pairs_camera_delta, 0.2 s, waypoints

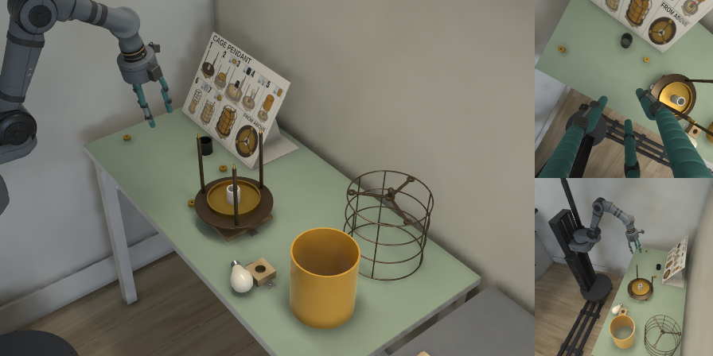R -314 -182 1913, 16 70 70, 92 -37 16, 64. Base. Camera 1333, -1 -78 -63

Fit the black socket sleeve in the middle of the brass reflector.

position x=+12 y=-27 z=+53 rotation rx=+1.5 ry=+1.3 rz=-0.9
